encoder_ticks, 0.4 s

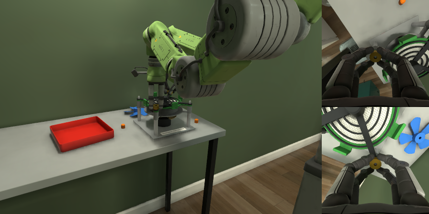R joints -14 30 22 54 130 134 120, 607 -67 958, 0 0 -100, 91 42 0, 5, tips 19 -9 148, 18 12 147, -18 9 148, -18 -11 147. L joints -13 -16 58 73 63 -151 -137, 456 110 959, 0 0 -100, 84 -54 0, 6, tips 18 10 147, 18 -11 147, -18 -10 147, -18 12 147. Torso joints 798. Base. Camera -171 515 1205, 78 -53 -32, -56 -83 2
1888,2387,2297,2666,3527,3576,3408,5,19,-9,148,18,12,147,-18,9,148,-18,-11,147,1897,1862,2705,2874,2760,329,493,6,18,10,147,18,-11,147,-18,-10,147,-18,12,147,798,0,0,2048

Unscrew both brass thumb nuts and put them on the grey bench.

1889,2371,2335,2636,3535,3565,3105,0,19,1,143,18,-4,141,-18,-4,141,-18,2,141,1896,1823,2776,2820,2715,385,778,0,18,2,143,18,-1,142,-18,-1,142,-18,1,142,798,0,0,2048
